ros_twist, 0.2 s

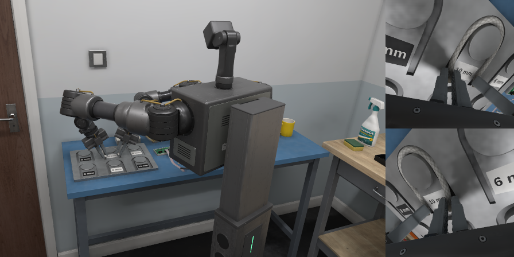R 575 133 32, 15 40 -90, -57 -71 -41, 8. L 598 201 31, -14 -36 -92, -5 -93 37, 8. Base. Camera -722 876 810, 67 -63 -39, -67 -74 6

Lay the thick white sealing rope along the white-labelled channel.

right_twist: {linear: {x: -0.004, y: -0.016, z: -0.001}, angular: {x: 0.25, y: -0.13, z: -0.19}}
right_gripper: {position: 0.000}
left_twist: {linear: {x: -0.003, y: 0.006, z: -0.009}, angular: {x: 0.36, y: -0.34, z: -0.30}}
left_gripper: {position: 0.000}
cmd_vel: {linear: {x: 0.000, y: 0.000}, angular: {z: 0.00}}
